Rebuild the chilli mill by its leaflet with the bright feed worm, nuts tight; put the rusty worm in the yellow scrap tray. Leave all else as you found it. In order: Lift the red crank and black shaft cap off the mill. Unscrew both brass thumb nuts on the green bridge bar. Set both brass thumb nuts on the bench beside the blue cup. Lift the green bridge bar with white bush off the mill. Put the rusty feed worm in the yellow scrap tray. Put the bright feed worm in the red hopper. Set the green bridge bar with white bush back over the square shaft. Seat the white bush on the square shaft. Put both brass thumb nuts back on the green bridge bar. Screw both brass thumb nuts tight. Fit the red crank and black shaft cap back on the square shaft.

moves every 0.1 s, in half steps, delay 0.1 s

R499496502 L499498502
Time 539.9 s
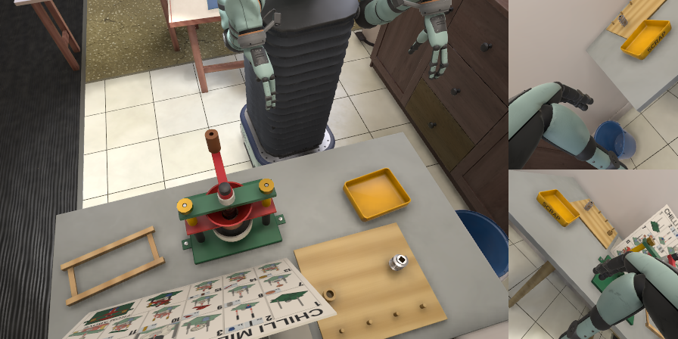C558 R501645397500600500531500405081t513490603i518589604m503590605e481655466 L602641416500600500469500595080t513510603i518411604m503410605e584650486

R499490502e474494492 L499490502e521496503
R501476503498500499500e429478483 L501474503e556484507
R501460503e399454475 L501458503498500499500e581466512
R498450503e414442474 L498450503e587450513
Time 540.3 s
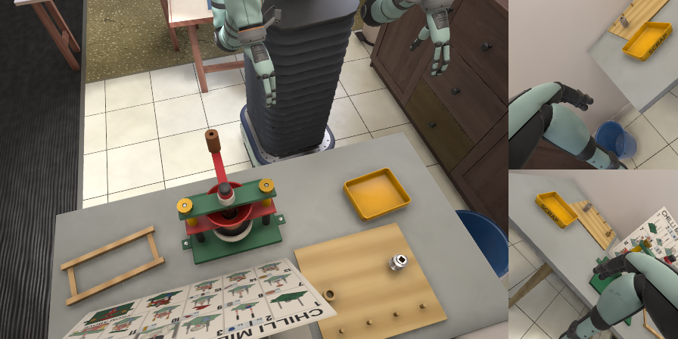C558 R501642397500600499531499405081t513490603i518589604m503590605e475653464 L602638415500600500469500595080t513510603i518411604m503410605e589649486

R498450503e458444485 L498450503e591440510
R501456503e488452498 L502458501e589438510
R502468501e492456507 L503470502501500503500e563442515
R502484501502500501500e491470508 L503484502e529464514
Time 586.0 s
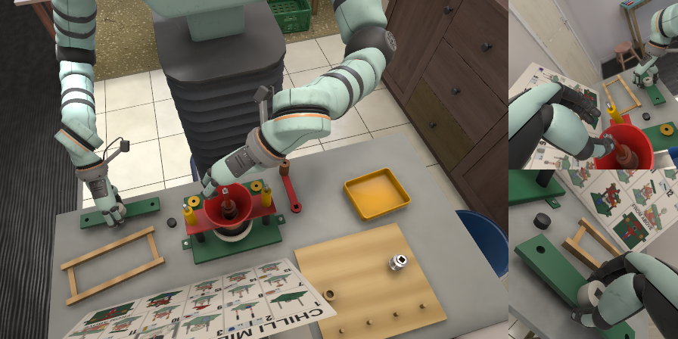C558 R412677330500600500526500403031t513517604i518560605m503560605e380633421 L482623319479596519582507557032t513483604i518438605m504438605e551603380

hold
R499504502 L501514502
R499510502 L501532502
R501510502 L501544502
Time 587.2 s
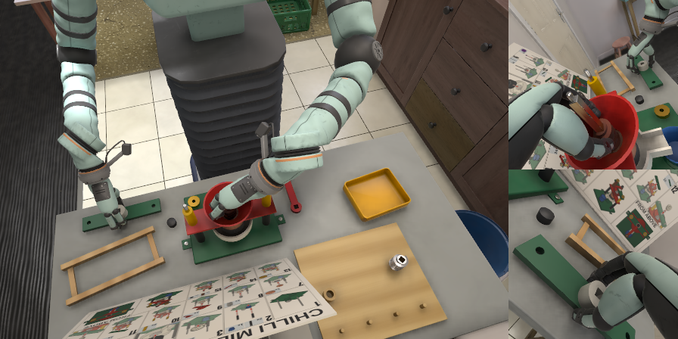C558 R412680330500600500526500403031t512517604i518560605m503561605e381633421 L482645319479596519582507557032t513483604i518438605m504438605e549610385

L501500502
Rt502518496
hold
Rt502513497i499491498m500495498
Rt500505500i500497500m500498500
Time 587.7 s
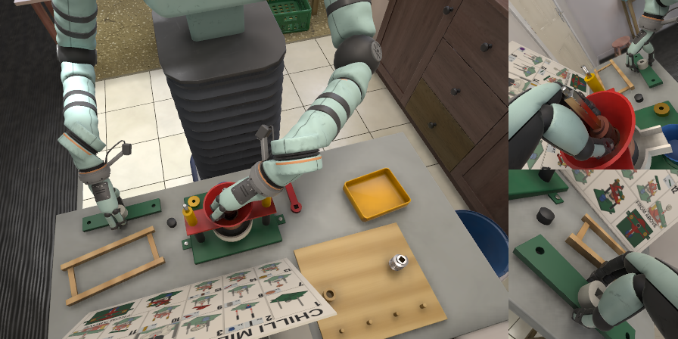C558 R412680330500600500526500403031t512517604i518560605m503561605e381633421 L482646319479596519582507557032t513483604i518438605m504438605e548611385

Rt499500500i500501500m500501500
R501496502t499499500i500501500m500502500 Lm500501500
Rt500499500i500502500m500502500
Rt500498500i500502500m500502500
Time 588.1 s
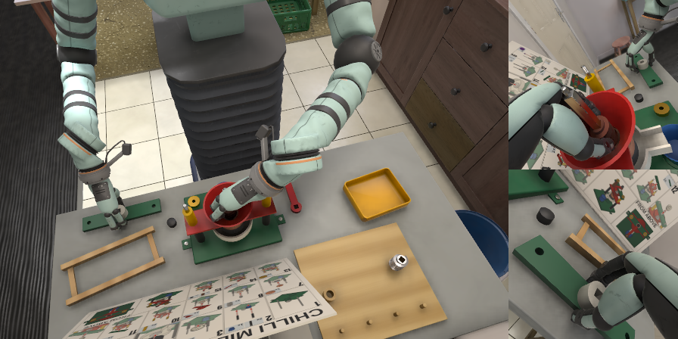C558 R412680330500600500526500403034t512515604i518562605m503562605e381633421 L482646319479596519582507557032t513483604i518438605m504438605e548611385

Rt500496500i500505500m500505500
Lm500499500
R502494501
R501480502t501499500
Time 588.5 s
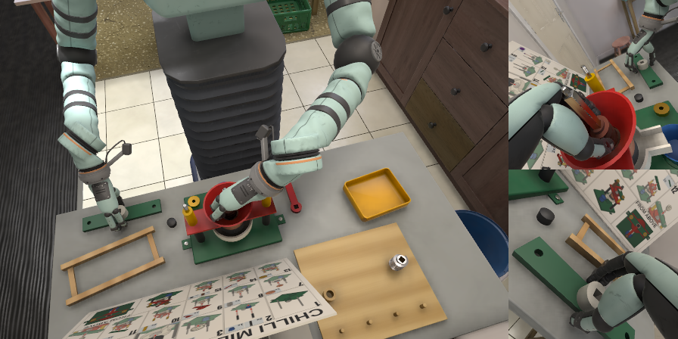C558 R412680330500600500526500403042t512512604i518566605m503567605e381633421 L482646319479596519582507557031t513483604i518438605m504439605e548611385

R501460502
R508438500
R521424497
R545422493
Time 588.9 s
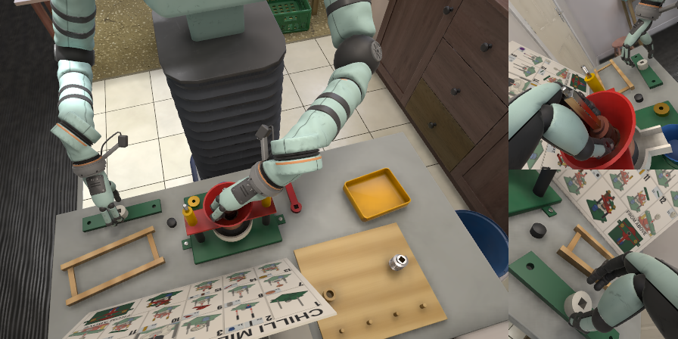C558 R413670329500600500526500403043t513511604i518567605m503567605e380632420 L482646319479596519582507557031t513483604i518438605m504439605e548611385

R567428491
R577430489500498500500
R580432488
R581434492
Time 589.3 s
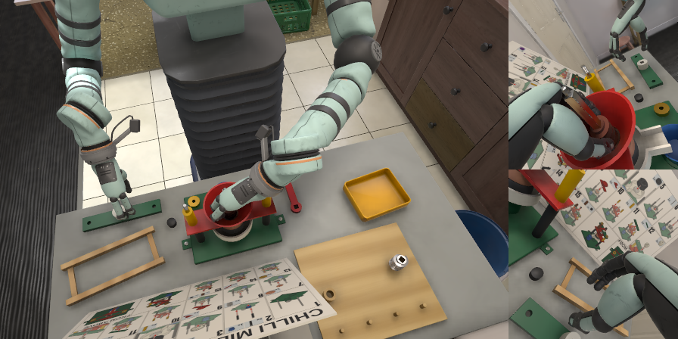C558 R428655327500600500527500404043t513511604i518567605m503567605e386635411 L482646319479596519582507557031t513483604i518438605m504439605e548611385

R581434501498500499500
R582436511488500497500
R583442522479500494500
R584448533475500493500e522504495
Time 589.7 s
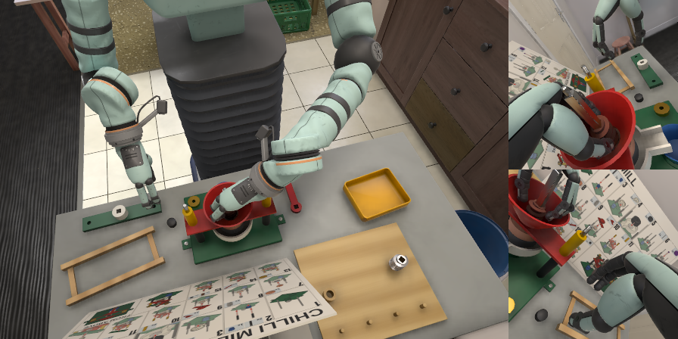C558 R445641327502600494526494404043t513511604i518567605m503567605e400638402 L482646319479596519582507557031t513483604i518438605m504439605e548611385

R583456537473500493500e509502496
R578472533469500492500e503502505
R571484527468500489500e499502512
R568490524468498489500e504504518
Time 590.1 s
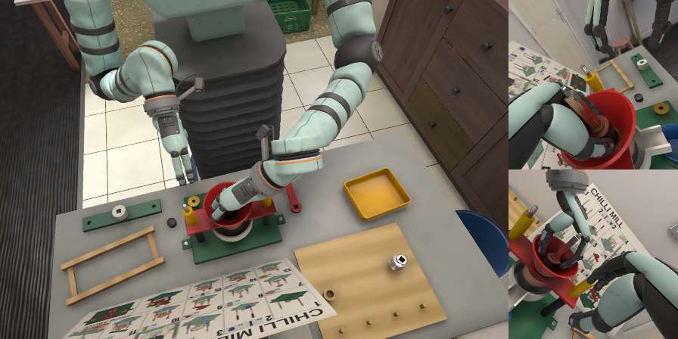C558 R463634333507596472525471407043t513511604i518567605m503567605e404639402 L482646319479596519582507557032t513483604i518438605m504438605e548611385

R564494523469498492500
R549496517475500493500
R532496511483500493500
R515498506
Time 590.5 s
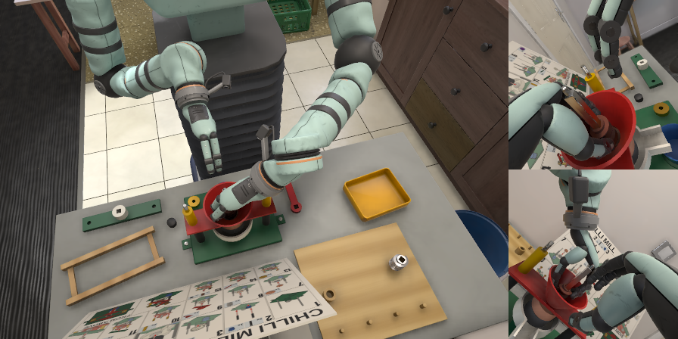C558 R476632337512588453523452415043t513511604i518567605m503567605e405640405 L482646319479596519582507557032t513483604i518438605m504438605e548611385

R503498503
hold
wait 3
R498498501
hold
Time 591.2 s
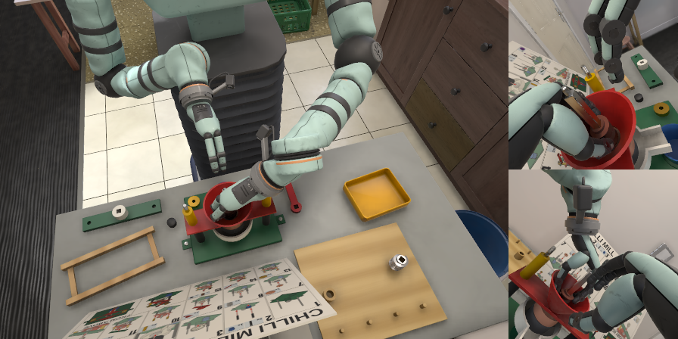C558 R477632337513587452523450416043t513511604i518567605m503567605e405640405 L482646319479596519582507557032t513483604i518438605m504438605e548611385

hold
R499498502
hold
R499500502t500503500i500497500m500497500 Lt500498500i500503500m500502500
R501508496t500509500i500491500m500492500 Lt500495500i500505500m500505500
R503516490t500512500i500488500m500488500 Li500506500
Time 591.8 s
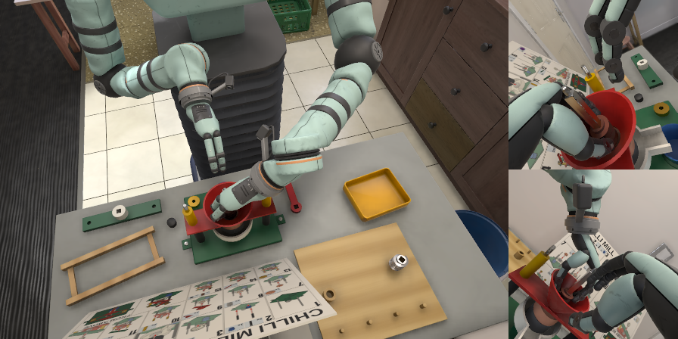C558 R477633337513587452523450416043t513511604i518566605m503567605e405640405 L482646319479596519582507557031t513482604i517439605m504439605e548611385

R503518488498500501500t500509500i500495500m500492500 Lt500496500i500506500m500505500
R504520486t500506499i499496499m500498499 Lt500501500i500501500m500505500
R504522486t499500500i500497500m500498500 Lt500499500i500502499m499500500
R503520488t499500500i500499500m500499500 Lt501490498i500508498m500502499
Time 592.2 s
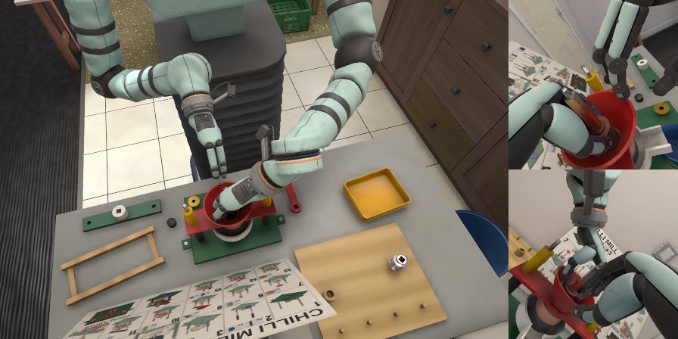C558 R477637334513586451523450417022t513522604i518557605m503557605e404640404 L482646319479596519582507557024t513480605i518443606m504444605e548611385

R503520490t501508498i500495498m500497499e493496486 Lt501482495i500513496m500504498
R503518490t500501500i500499500m500498500 Lt502480494i499514496m500506498
R503516490t500503500i500498500m500499500 Lt501480494i499514496
R502512492t501509497i500493498m500497499 Lt501484495i499512496
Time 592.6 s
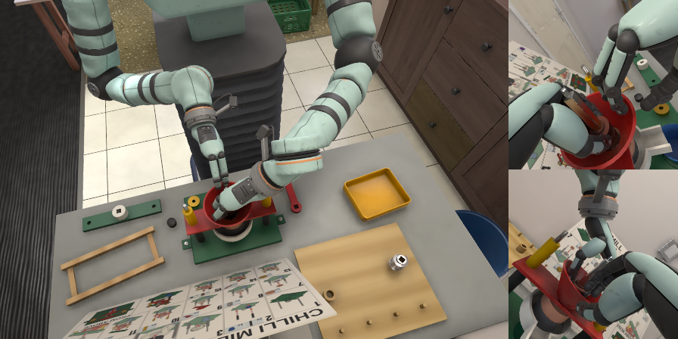C558 R478642331513586451523450417015t513526603i518553604m503555604e402639402 L482646319479596519582507557021t513478604i518444605m503444605e548611385

R503506497t500501500i500499500m500499500
Rt501508498i499496499m500497499 Lm501505498
Rt500497501i500503501m500501501 Li500512497
Rt499495502i500504501m500501501
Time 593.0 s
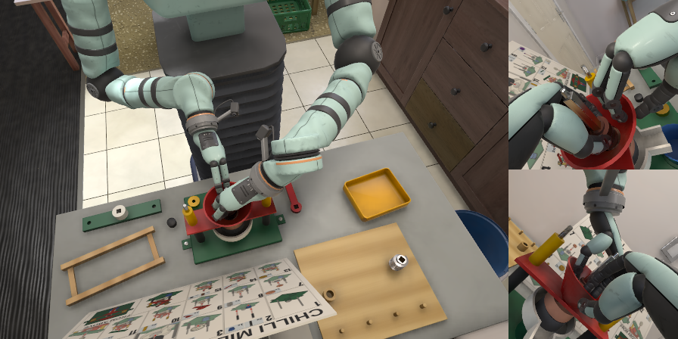C558 R479645330513586451523450417009t513530603i518550604m503553604e402639401 L482646319479596519582507557021t512478604i518444605m503445605e548611385

hold
hold
L499496502
hold
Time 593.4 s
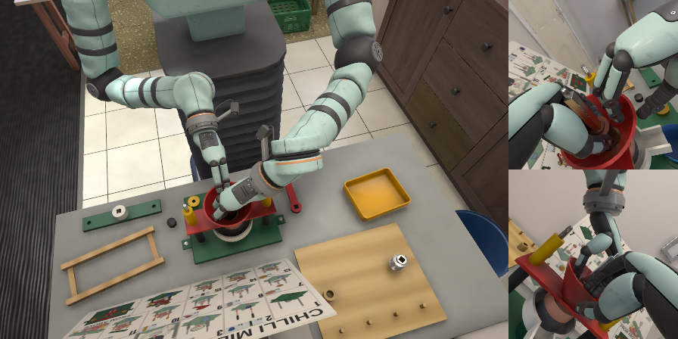C558 R479645330513586451523450417016t513525605i518554605m503554605e402639401 L482646319479596519582507557021t512478604i519444606m504445605e548611385

hold
Rt500507500i500496500m500495500
L499496502
Rt500507500i500495500m500495500 Lt502484495
Rt500506500i500495500m500495500
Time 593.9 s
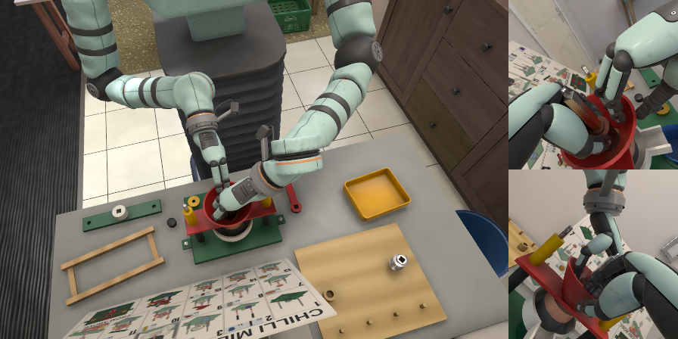C558 R479645330513586451523450417009t512530605i518551605m503550605e402639401 L482646319479596519582507557021t512478604i519444606m504445605e548611385

Rt500506500i500495500m500495500
Rt500502499i500495500m500499500
Rt500503499m500498499
R499498502t501513496i500495498m500495498
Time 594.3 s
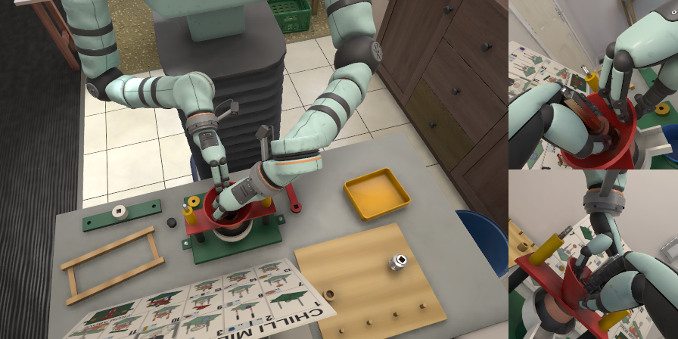C558 R479644330513586451523450417001t512533606i518547606m503547606e402639401 L482646319479596519582507557021t512478604i519444606m504445605e548611385

R499500502t502521492i499490495m501493497 L499490502
Rt503524490i499488494m501492496 L499482502t503484496i498512496
R499500502t502519492i499490495m500493496 L499478502t503483495i498513496
L499474502t504482494
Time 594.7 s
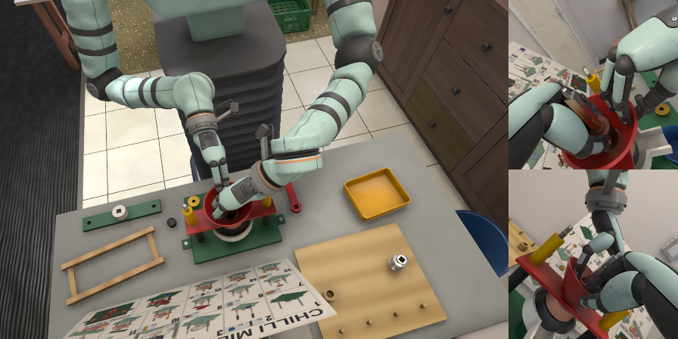C558 R479645330513586451523450417000t512535605i518546605m504547606e402639401 L482645319479596519582507557021t512478604i518444606m504445605e549611385

Rt503519492 L499462502t504479493i500515495m500506498
Rt503521491i499488495m501492496 L501452502t504477492i500516494m500507497
Rt504523489i499487494m501491496 L501444502
Rt504524489i499486494m501490496 L499442502
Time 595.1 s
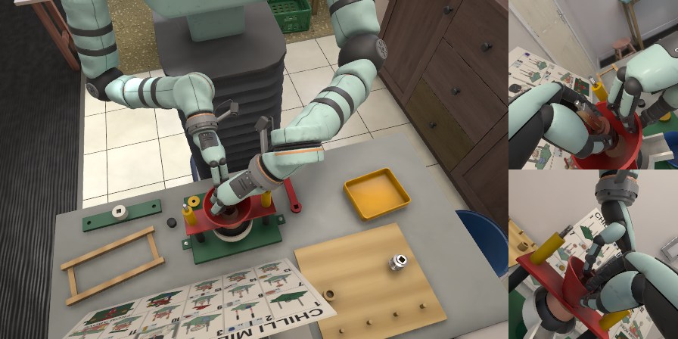C558 R478645330513586451523450417000t512535605i518546605m503547605e402639401 L482639319479596519582507557021t513478604i518445606m503445605e550608384

L499444502m501506498
L501446502
L501448502
L501448502
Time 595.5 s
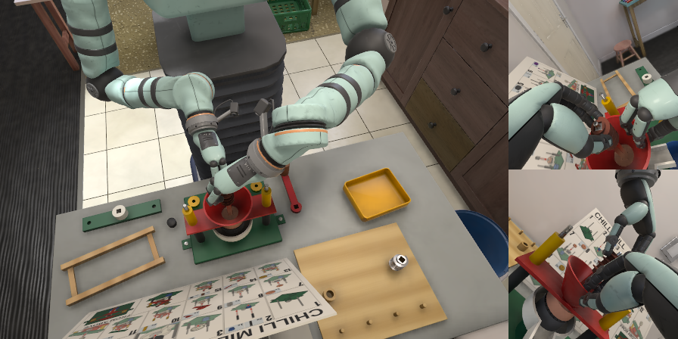C558 R478645330513586451523449417000t513535605i520546605m503547606e402639401 L482629319479596519582507557020t513478604i518445605m504445605e552604381

L499448502
L502448501
L501452502
L499458502
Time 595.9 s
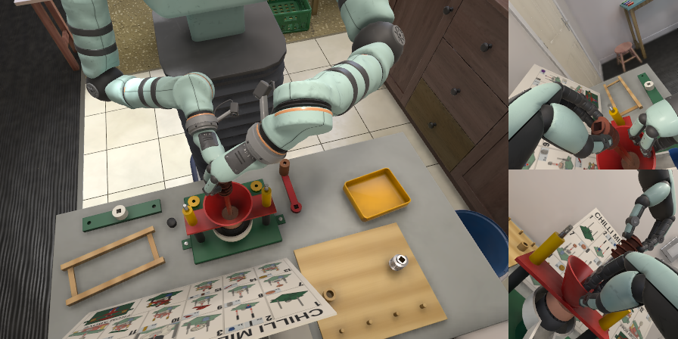C558 R478645330513586451523449417000t513535605i520546605m503547606e402639401 L482619319479596519582507557020t513478604i518445605m504445605e554599379

Rt503521490i497488494m501492496 L499474502
Rt503519492i497489495
Rt503518493i497490496m500493497 L502498501
hold
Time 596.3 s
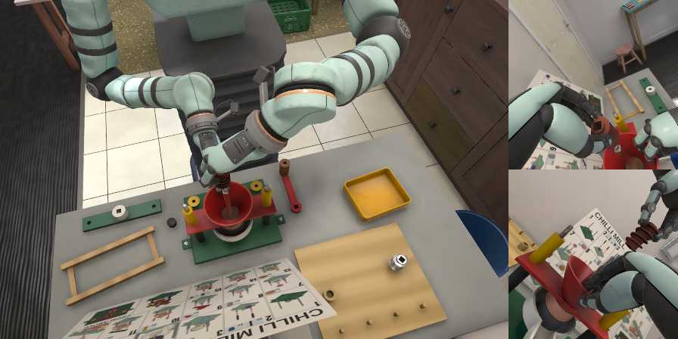C558 R478645330513586451523449417000t513535605i519546605m504547606e402639401 L482614319479596519582507557020t513478604i518445605m504445605e554596377

Rt502514495i499492497m500495498 L503498503
Rt501505498i500497499m501498499 L516500508500496500500
Rt501500500i501500500m501500500 L536500512500492500500
Rt500499500i501501500m500501500 L561502518500488500500
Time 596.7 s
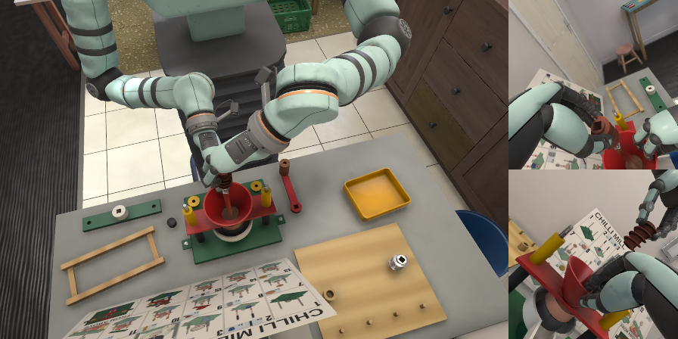C558 R478645330513586451523450417000t513534605i518546605m504547606e402639401 L483614320479596518581507558020t513478604i518445605m504445605e556596378

Rt500499500i501502500m500502500 L581510523500484500500
Rt500498500i500503500m500503500 L592512526500482500500e562524554
R501494504t500493499i500506499m500506499 L594512527500482500500
R497482512t500488499i499512499m500510499 L592518526500480500500
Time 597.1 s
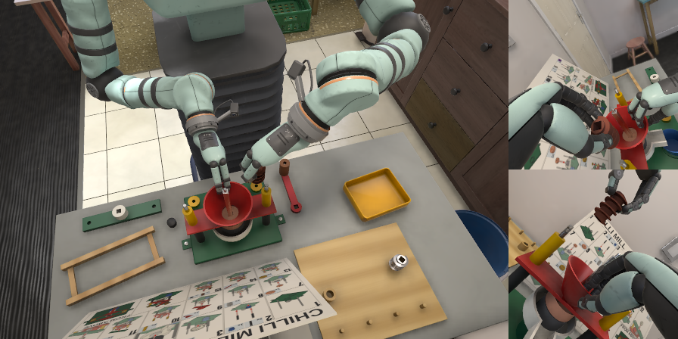C558 R479645330513586451523450417004t513532605i519548605m504550606e402639401 L500616324477596515574507567020t513478604i518445605m504445605e569600387

R493468519t500485499i499516500m500514500 L590526526502480501500
R488456524t500487500m500512500 L586536525502482499500
R481450524502500501500i499506501m500506500 L583546524501482498500
R467462514512496503500t500496500e492500498 L579554523500480500500e525530569
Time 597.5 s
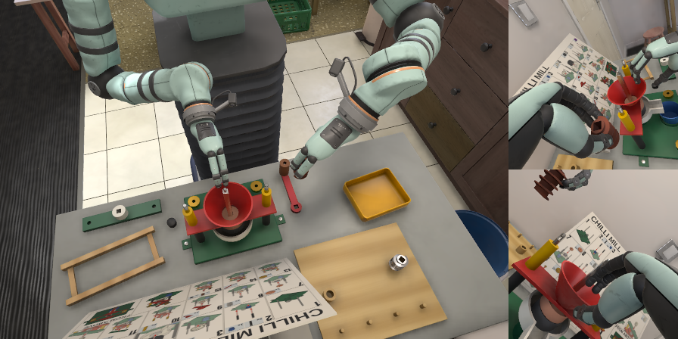C558 R477639333513586451523450417032t513518605i518563605m504563605e402639404 L520623329474596512563507577020t513478604i518445605m504445605e581604401

R456478501521488508500 L575558522500480500500e516532566
R445488488526484511500 L573560519501480498500
R441490482528484510500 L572560519501480498500
R445490479528482510500 L573558521500482500500
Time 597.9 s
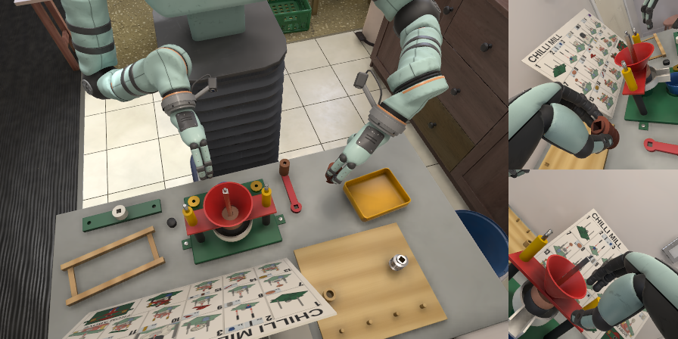C558 R469634334512593464532463413038t513514605i518565606m504565605e399638401 L537636333473596508551507586020t513478604i518445605m504445605e585610416

R453488475524478511500 L573558521500482500500
R463484474516472510500 L573560521501480498500
R472484474511468507500 L573560521501480498500
R476484473507466506500 L571556521500482500500e492520537
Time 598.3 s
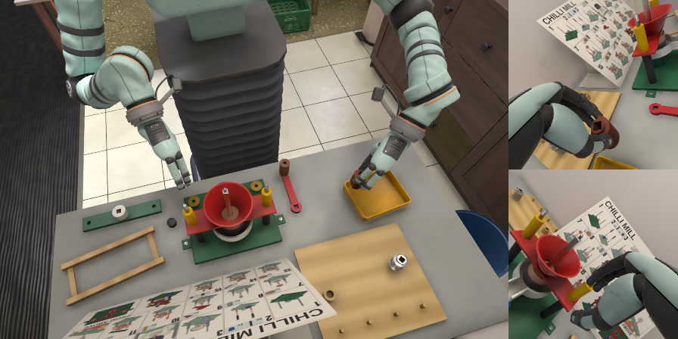C558 R458632329508598483549481415038t512514605i518565606m504565605e393635392 L553650337472596504537507592020t513478604i518445605m504445605e587614428

R479482472505466505500 L565550519501482498500
R481480470507466506500 L548538515499486498500
R483478469507466506500 L531524508499492498500
R483480469505466505500 L515512506500496500500
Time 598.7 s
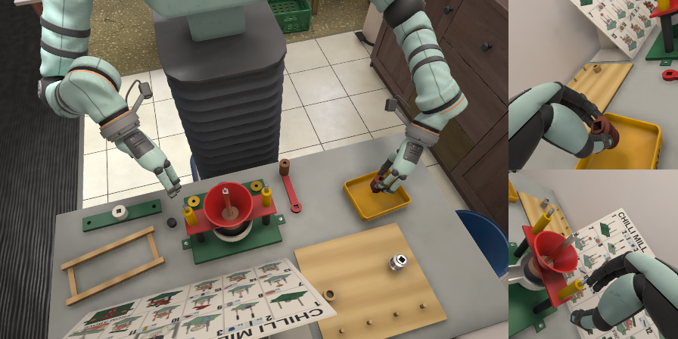C558 R454629323507599490570488430038t513514605i518565606m504565605e385627381 L567661341472596501525507596020t513478604i518445605m504445605e585617435

R482480468505466505500 L503500503
R482478466504464507500
R482478466506466508500e500462454
R483480469507468506500
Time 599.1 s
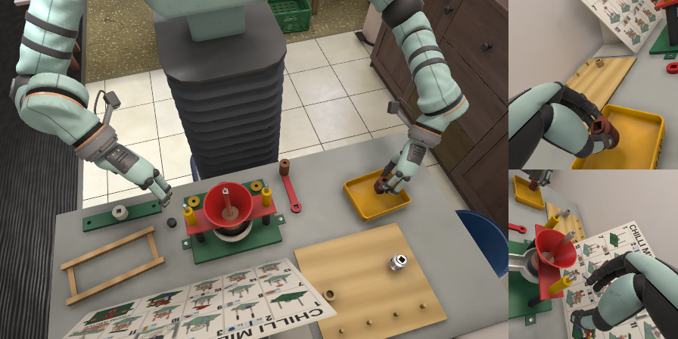C558 R450625315504600495587494451038t513514605i518565606m504565605e381618371 L569663342471596500524507597020t513478604i518445605m504445605e585617436

R486482474505468505500
R489484480503476505500
R491488487501486502500
R495492495500492500500
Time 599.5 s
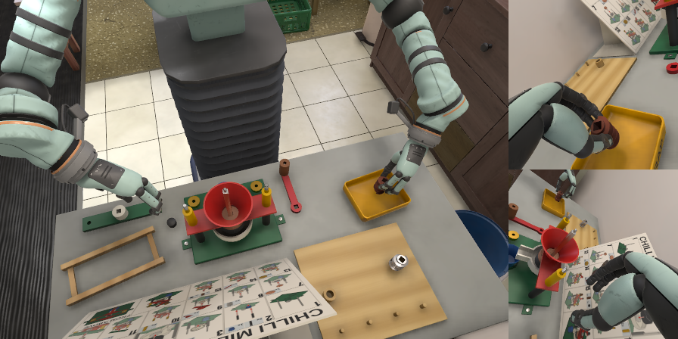C558 R447621309500600500596500471038t513514605i518565606m504565605e381610363 L569663342471596500524507597020t513478604i518445605m504445605e585617436

hold
hold
hold
hold
L499510502
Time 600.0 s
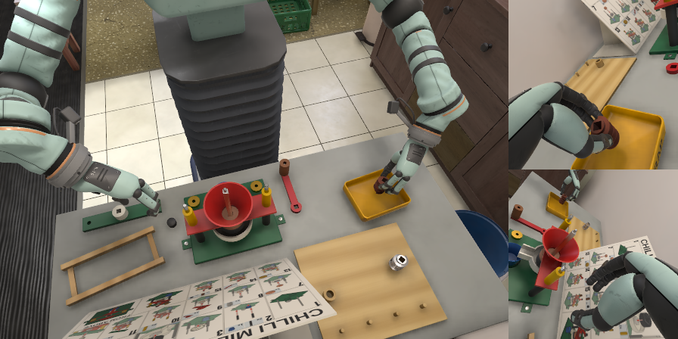C558 R446621308500600500597500475038t513514605i518565606m504565605e382609361 L569663342472596500524507597020t513478604i518445605m504445605e585617436

L499524502
L499530502
L499530502
L499524502
